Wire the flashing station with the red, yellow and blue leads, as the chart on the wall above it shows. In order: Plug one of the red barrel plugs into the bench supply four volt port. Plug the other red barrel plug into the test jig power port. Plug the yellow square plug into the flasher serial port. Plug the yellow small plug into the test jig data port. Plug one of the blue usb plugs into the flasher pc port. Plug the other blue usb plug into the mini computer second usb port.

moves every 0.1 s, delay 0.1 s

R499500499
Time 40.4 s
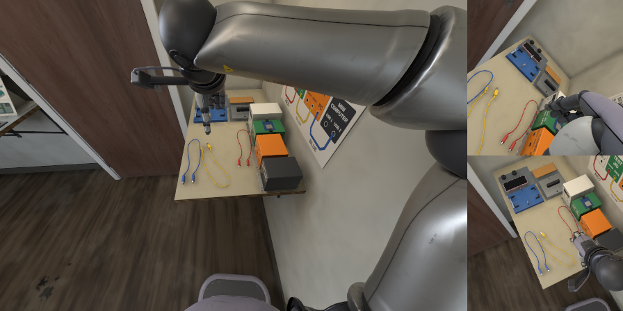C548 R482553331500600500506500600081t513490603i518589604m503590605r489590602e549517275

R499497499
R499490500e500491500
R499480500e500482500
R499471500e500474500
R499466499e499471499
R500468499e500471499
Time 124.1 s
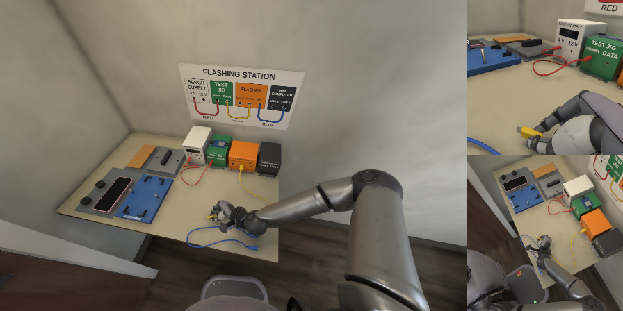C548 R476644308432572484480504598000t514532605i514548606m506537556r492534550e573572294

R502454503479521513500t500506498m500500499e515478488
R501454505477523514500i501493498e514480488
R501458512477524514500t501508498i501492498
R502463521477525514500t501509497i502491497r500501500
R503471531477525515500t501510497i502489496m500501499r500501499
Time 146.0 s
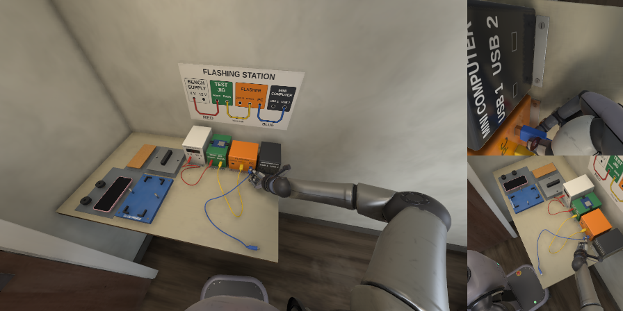C548 R516643357440505580499600494000t512530604i514546605m505537553r492536547e587577283

R503497512494501509500
R504497515493501510500
R504496516494501509500
R504496516495502507500t509528485
R503496514496501505500
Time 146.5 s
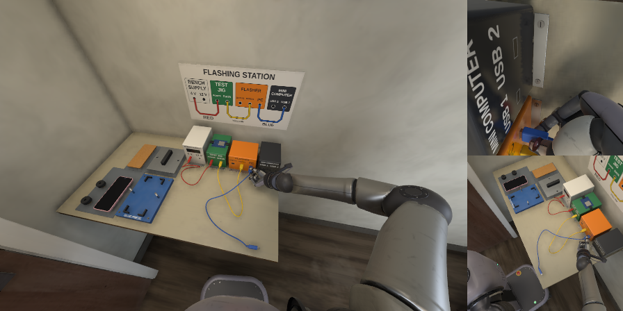C547 R516643360440505580488598485000t510532603i513547606m505538553r492536547e585573286

R503496513t507528485i507468480
hold
hold
hold
hold
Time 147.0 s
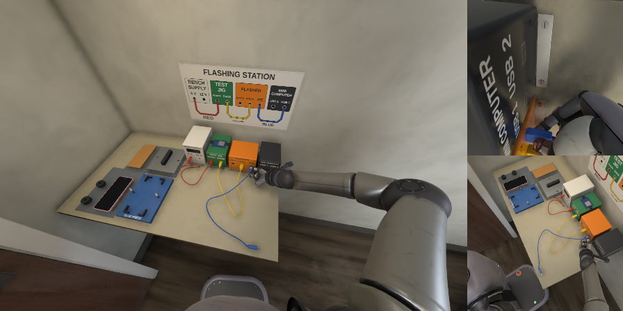C547 R517643361440506580484597481000t506534602i513549606m505538553r492536547e584571287

R500499506504501497500
R498500502506501494500
R498501499508501491500
R497501497508500490500
R497501497507500492500
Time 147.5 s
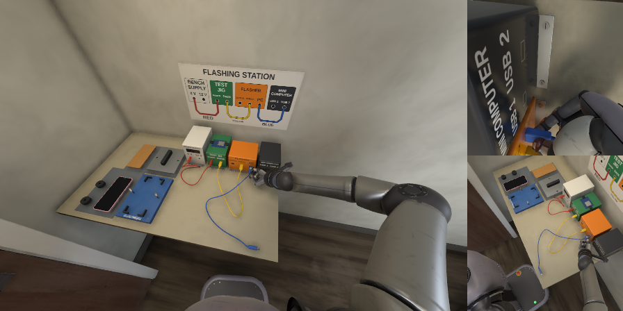C548 R516643360441505580491599487000t508533602i514548606m505538553r492536547e585575284

hold
hold
hold
hold
Rt505521491i505474487
Rt501507498i501491497
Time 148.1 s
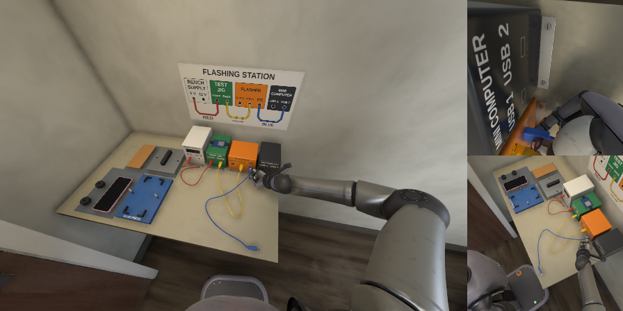C548 R516643359441504581495599491000t509533602i514548606m505538553r492536547e586577283

Rt500499500i500501500
Rt500498500i500502500
Rt500498500i500503500
Rt500497500i499504500
Rt502490500i499510499m500499504r500499504
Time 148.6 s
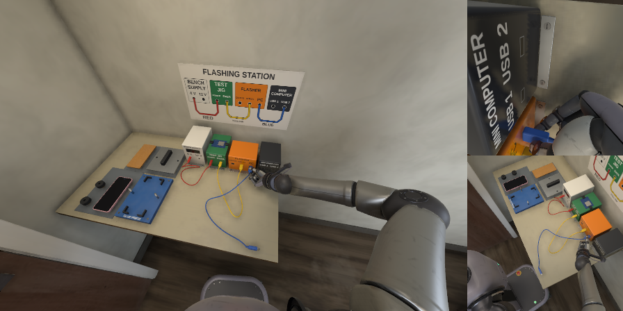C548 R516643359441504580495600491002t508529603i514550606m505538553r492536547e586577283

R500499500t503490501i499507499r500498505
Rt504494501m500499507r500498506
Rr500499505
hold
Rm500501503r500500502
